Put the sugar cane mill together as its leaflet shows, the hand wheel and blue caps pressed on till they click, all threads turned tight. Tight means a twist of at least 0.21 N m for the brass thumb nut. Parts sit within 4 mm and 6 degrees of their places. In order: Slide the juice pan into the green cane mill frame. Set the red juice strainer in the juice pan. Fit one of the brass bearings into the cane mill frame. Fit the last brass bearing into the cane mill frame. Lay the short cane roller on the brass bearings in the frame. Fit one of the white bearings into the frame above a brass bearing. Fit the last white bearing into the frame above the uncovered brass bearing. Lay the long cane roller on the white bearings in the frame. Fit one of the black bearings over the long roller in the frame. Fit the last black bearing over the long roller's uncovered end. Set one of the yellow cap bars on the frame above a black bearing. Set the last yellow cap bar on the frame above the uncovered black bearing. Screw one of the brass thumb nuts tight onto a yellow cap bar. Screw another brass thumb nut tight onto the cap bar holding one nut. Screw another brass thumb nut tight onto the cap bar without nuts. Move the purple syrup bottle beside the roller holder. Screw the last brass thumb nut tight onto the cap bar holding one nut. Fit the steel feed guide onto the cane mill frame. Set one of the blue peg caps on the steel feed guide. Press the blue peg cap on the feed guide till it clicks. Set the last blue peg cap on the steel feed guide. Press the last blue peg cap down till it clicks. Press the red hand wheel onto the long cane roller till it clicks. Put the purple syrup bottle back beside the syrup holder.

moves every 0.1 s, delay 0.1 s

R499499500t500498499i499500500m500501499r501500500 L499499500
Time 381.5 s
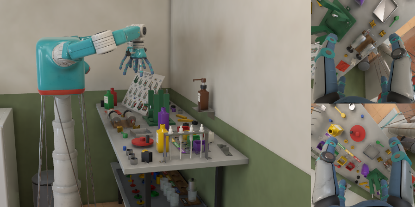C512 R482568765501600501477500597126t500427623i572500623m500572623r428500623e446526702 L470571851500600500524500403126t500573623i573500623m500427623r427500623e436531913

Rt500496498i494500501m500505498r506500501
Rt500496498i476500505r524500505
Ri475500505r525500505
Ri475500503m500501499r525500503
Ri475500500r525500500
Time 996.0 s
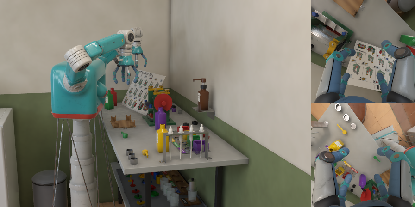C512 R468575741500600500468500595078t500454623i546500623m500546623r454500623e419543691 L472575916500600500400500493099t500557623i534500626m500444623r444500624e434553968

Li507500500
Li507500500
Li507500500
Li507500499
Li506500499
Li506500499
Li507500499
Li507500499
Li507500499
Li506500499
Li504500499
done
